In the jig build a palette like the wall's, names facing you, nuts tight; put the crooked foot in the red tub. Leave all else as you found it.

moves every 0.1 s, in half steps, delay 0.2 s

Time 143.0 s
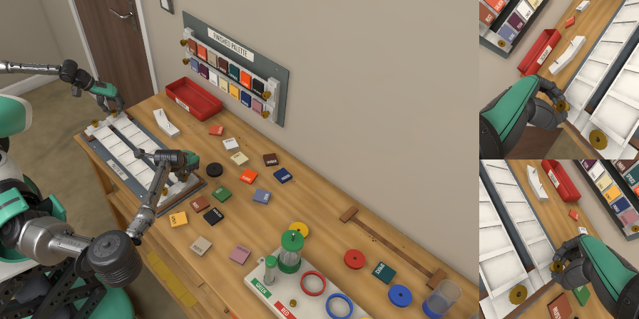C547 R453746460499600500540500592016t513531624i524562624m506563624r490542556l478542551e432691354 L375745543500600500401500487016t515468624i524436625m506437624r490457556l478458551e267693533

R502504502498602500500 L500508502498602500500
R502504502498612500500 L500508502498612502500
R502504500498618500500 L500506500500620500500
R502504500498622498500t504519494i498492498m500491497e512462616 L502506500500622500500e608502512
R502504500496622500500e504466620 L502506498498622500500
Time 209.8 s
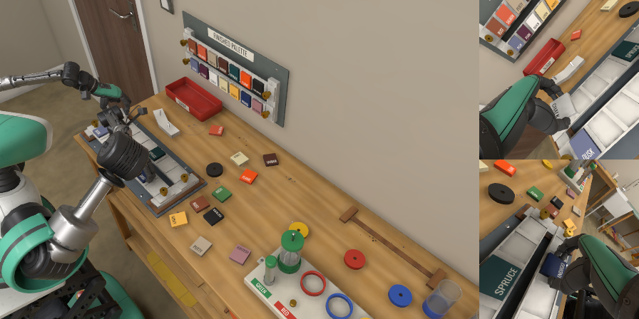C547 R419748465500600500568500426042t516518624i524575625m507575625r490542556l478541551e429671411 L386733526500600500411500454042t515482624i524425625m506425625r490457556l478458551e280699511

R500488502t501521495i499488497m499491497
Rt501522495
Rt502523495m499490498
Rt502521495i499489498m500489497
Rt500492502i501507502m501504502r500498510l501497509
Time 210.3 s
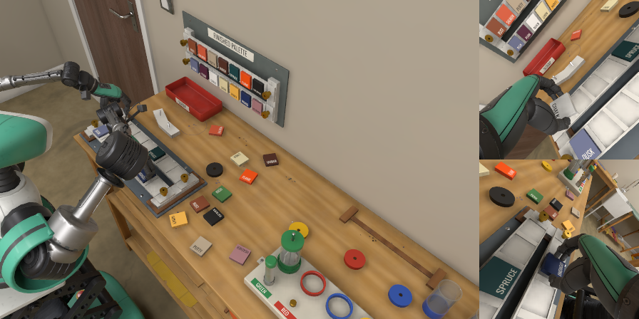C547 R419745466500600501568501427023t515528622i523565623m506568623r490543556l478542551e428670411 L386733526500600500411500454042t515482624i524425625m506425625r490457556l478458551e280699511

Rt499489503i501509503
Rt499488502i501509502
Ri500502501l500500502
Rt500501500i500499500
R500502500
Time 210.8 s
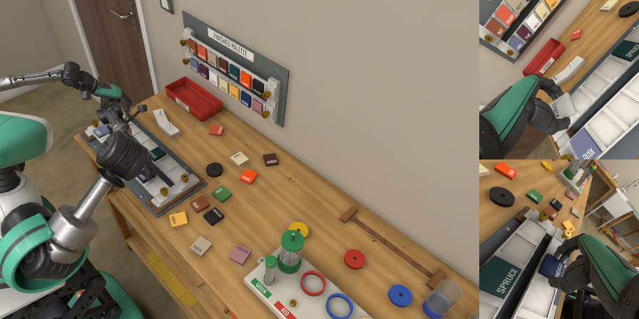C547 R420746466500600501568500426039t515518625i524573626m507572625r490541566l479539560e429670411 L386733526500600500411500454042t515482624i524425625m506425625r490457556l478458551e280699511

R504504498
R504504498
hold
hold
R504476502500496500500t500499500i500502500m500502501 L500500494500488500500
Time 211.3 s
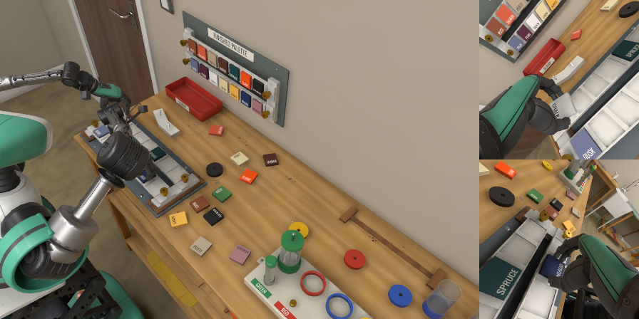C547 R420746466500600501568500426036t515521625i524572626m507572625r490541566l479539560e429670411 L386733526500600500411500454042t515482624i524425625m506425625r490457556l478458551e280699511

R514452504500488500500t500493500i500508500m500508501 L502504486500476500500
R536446509500468500500t500489499i500511499m500512500 L504506478500462500500
R556458515500448500500i500509500 L504508472500450500500
R574476523500434500500t500495500e527488458 L503510466500436502500
R584490525500426500500t500498500e533492451 L505512462502428502500
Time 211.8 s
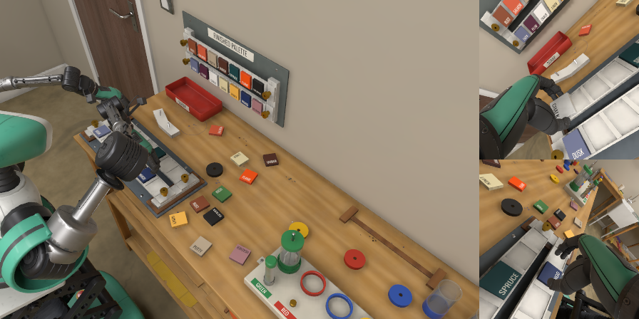C547 R426737468500600500581500442056t515512624i524582625m507583625r490541566l479539560e431667406 L386735522500600500425500433042t515482624i524425625m506425625r490457556l478458551e283698512

R588498527500422500500e539500447 L505512460502424502500
R588500527502422500500e545506437 L505512460500424500500
R588500527502422500500e547514435 L505514460500424500500
R588500527502422498500e547522437 L505514460500424502500e598466502
R586500527502420498500e545528439 L505512458500424502500e596452490
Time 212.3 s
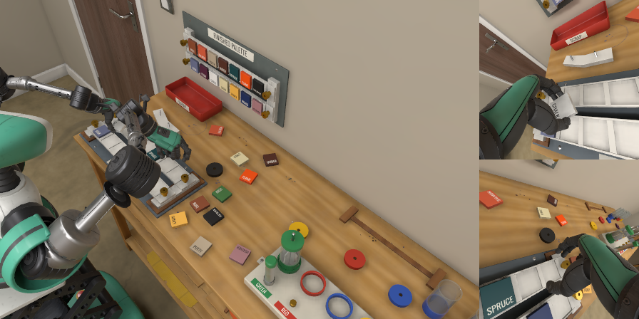C547 R449736474499600500600501505059t515510624i524584626m507584625r490541566l479539560e441667392 L387738513501600500481500402042t515482624i524425625m506425625r490457556l478458551e301691516

R586500527502420500500e541536443 L503512458500424502500e594440481
R586500527502422500500e537542453 L503512460500424502500e586436471
R582500525502428500500e533546465 L503510464500428502500e573438465
R572500523504438500500e526544480 L504506470500440500500t502479495i498512497m500510497e561446463
R558500519504448500500e518538492 L502506476500452500500e543452465
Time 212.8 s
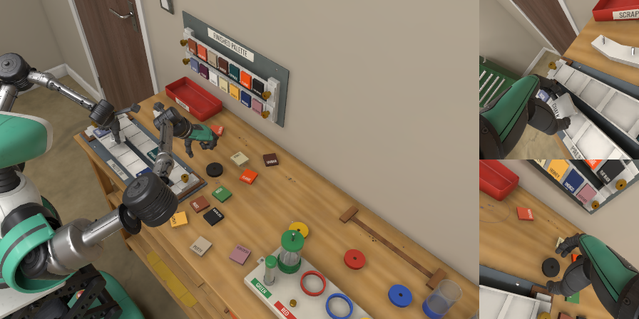C547 R471736481500600499574501567059t515510624i524584626m507584625r490541566l479539560e451676380 L388742502500600500545501411042t515482624i524425625m506425625r490457556l478458551e324677511

R540500513502464500500 L502504484500468500500e530468474
R524500508502478500500 L502504490498480500500t502477495m500511497e518482484
R510498504502488500500 L500512496498490500500t502476494
R504498502 L498518500t502475494i499513497
L498516500
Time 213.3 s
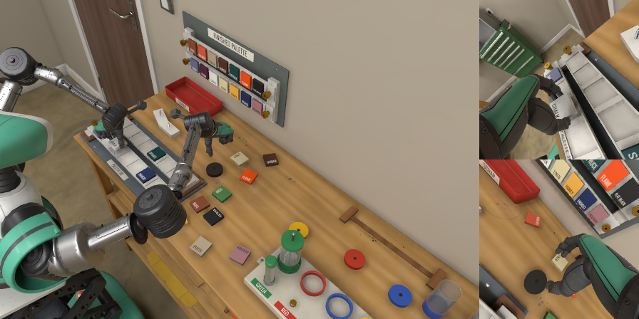C547 R480736484500600500551500586059t515510624i524584626m507584625r490541566l479539560e454683379 L389744498500600500568500426041t515482624i523426625m507425625r490457556l478458551e331670505

hold
hold
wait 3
R496498500 L498498500
hold
hold
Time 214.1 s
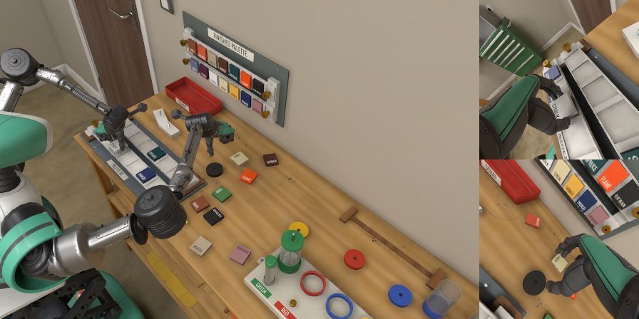C547 R480736484500600500551500586059t515510624i524584626m507584625r490541566l479539560e454683379 L389746498500600500568500426041t515482624i523426625m507425625r490457556l478458551e331671506

L500498500
hold
Lt502476495i499512498
L500502498
L498506498500502498500
L498510498
L498510498t502478495
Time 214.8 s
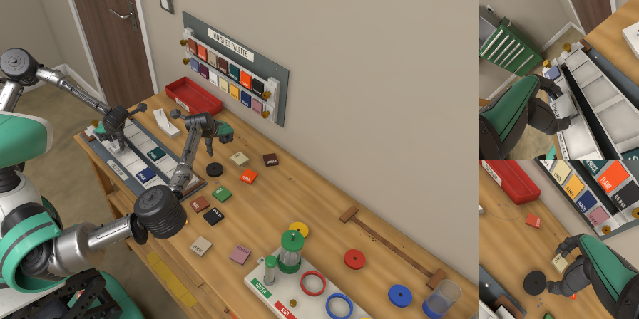C547 R480736484500600500551500586059t515510624i524584626m507584625r490541566l479539560e454683379 L389746498500600500567500426041t515482624i523426625m507425625r490457556l478458551e331671506

L500508498
L500508500t501483497i499508498m500508498
L500506500t500494500i500503500m500503500
L500506500t500501500i500499500m500499500
Lt500501500i500499500m500499500
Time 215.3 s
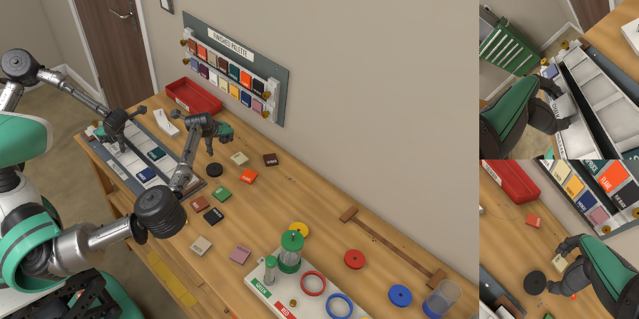C547 R480736484500600500551500586059t515510624i524584626m507584625r490541566l479539560e454683379 L389748498501600500567500426042t515483625i523425625m507425625r490457556l478458551e332672506

Lt500501500i500498500m500498500
Lt500502500i500497500m500497500
Lt500506500i500494500m500494500r500501501l500501501
Li500493500m500493500r500501502
Lt501506500i500493501r500502506l501502505
L498500500t500501500i500493501m499495501r500501504l501501504
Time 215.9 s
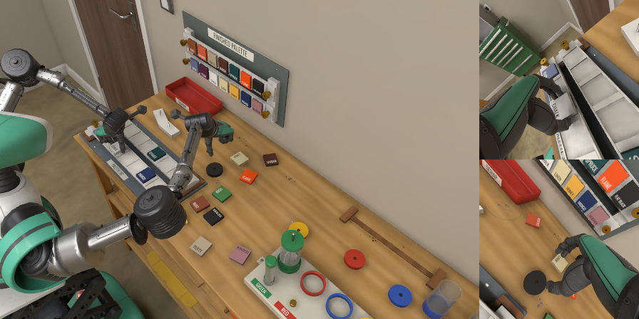C547 R480736484500600500551500586059t515510624i524584626m507584625r490541566l479539560e454683379 L389748498501600500567499426049t515486624i523422625m507421625r490458556l478459551e332672506

L500478502t500499500
L510454510500504498500t500499500i501495500m500500501r500502503l501501503
L538450527500518498500i500501500m500502500r500502504e502484490
L567464547500530500500t500501500r500500505l500500504e520494490
R500500500 L585484561500538502500i500503500l500500502e532504491
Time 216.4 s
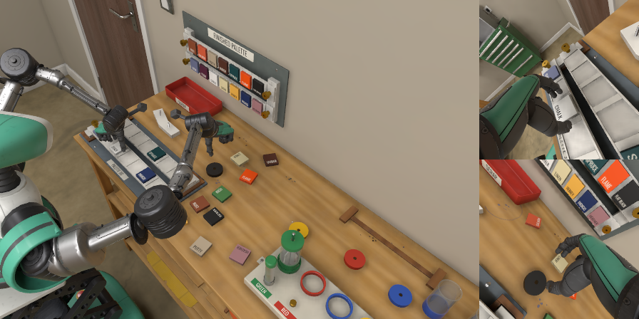C547 R480736484500600500551500586059t515510624i524584626m507584625r490541566l479539560e454683379 L391742500501600500565499424058t515488624i524414626m506416626r490460562l479461557e331670505

L591496567500542502500t500501500i500501500m500499500e536512493
L587500567502540500500t500501500e536514493
L579502559502538498500e532514493
L563500545502530498500
L543500531502520498500
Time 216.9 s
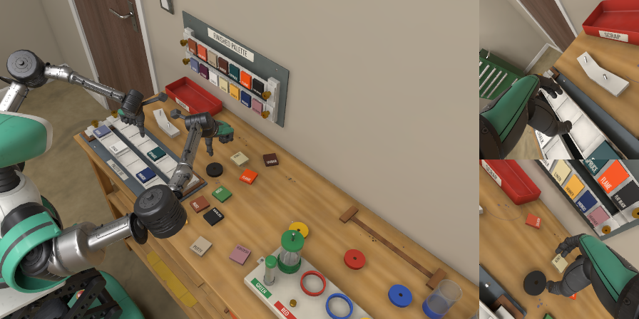C547 R480736484500600500551500586059t515510624i524584626m507584625r490541566l479539560e454683379 L412739515500600500537500407058t515489624i524417626m506416625r490460566l479461559e340672503

L522498516502510498500
hold
hold
L498500498500500500500
B500499500
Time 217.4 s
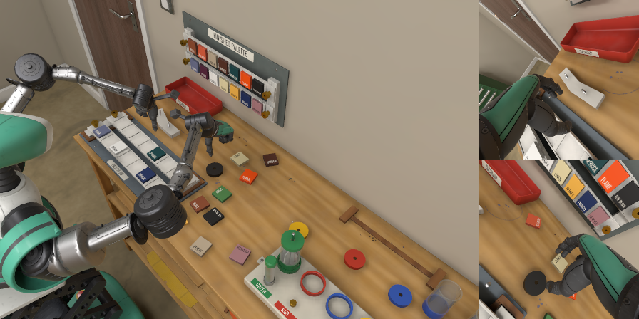C547 R480736484500600500551500586059t515510624i524584626m507584625r490541566l479539560e454683379 L419739521500600500526500403058t515490624i524417626m506416625r490460566l479461559e342674503

L500500500 B503491500
B509478500
B515463500
B518453499
B519450499
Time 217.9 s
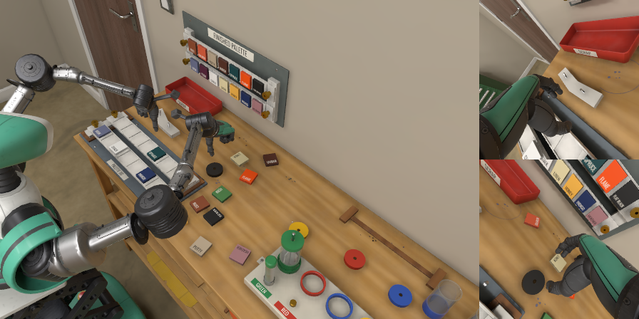C547 R484735482501600500551500586059t515510624i524584626m507584625r490541566l479539560e461683376 L423739519501600500526500403058t515490624i524417626m506416625r490460566l479461559e350674499

B517455499
B512468500
B506484500
hold
hold
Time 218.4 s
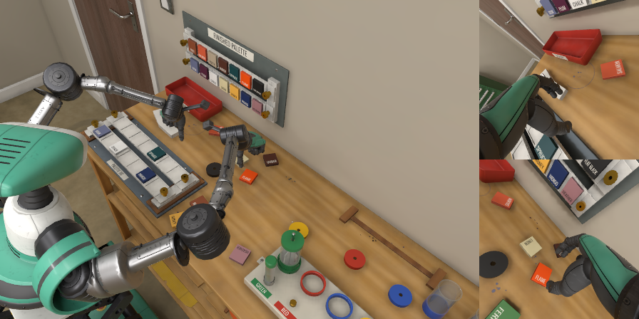C547 R507736470499600500551500586059t515510624i524584626m507584625r490541566l479539560e480683366 L447739507499600500525501403058t515490624i524417626m506416625r490460566l479461559e369674490

hold
hold
hold
hold
hold
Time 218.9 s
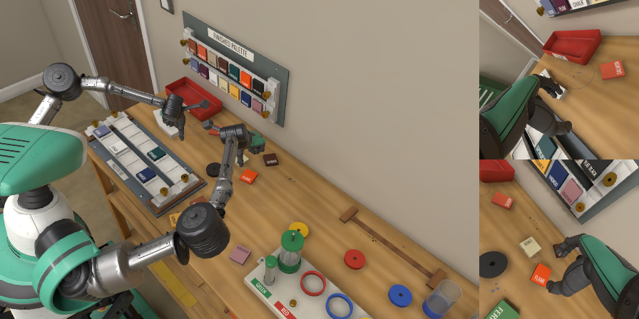C547 R506736471500600500551500586059t515510624i524584626m507584625r490541566l479539560e480683366 L445739508500600500525500403058t515490624i524417626m506416625r490460566l479461559e368674490

hold
hold
hold
R502516498t500498500i500502500m500502500 L518504512500508500500
R504532496 L536510527500516500500
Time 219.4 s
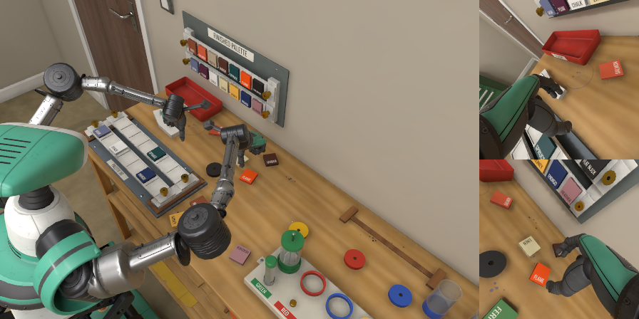C547 R506736471500600500551500586059t515510624i524584626m507584625r490541566l479539560e480683366 L445739508500600500525500403058t515490624i524417626m506416625r490460566l479461559e368674490

R504550496 L557518541500526500500
R502554498 L569522551500532500500
R500546500 L577522557500536500500e542534489
R500530500 L579522559502536498500
R498514500 L575520555502534498500
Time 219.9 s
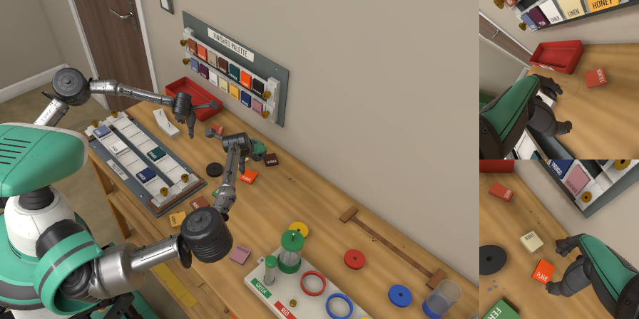C547 R507746470500600500551500586063t515508624i524586626m507586625r490541566l479539560e481687366 L458743516499600499506499400058t515490624i524417626m506416625r490460566l479461559e376681489

L567520549502530498500e542558487
L553514537502524498500
L534510525502516498500
L518504514
L506500506500504498500
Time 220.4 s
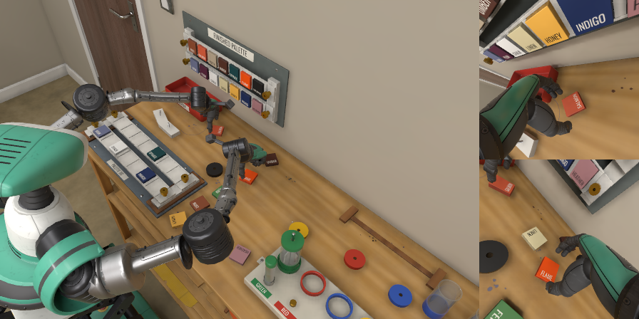C547 R507749471500600500551500586063t515508624i524586626m507586625r490541566l479539560e481688366 L474748528499600500481500402058t515490624i524417626m506416625r490460566l479461559e387692485

hold
hold
R500520500500502500500 L500520500
R500540500e502512508 L500540500
R500548500e502514506 L500548500
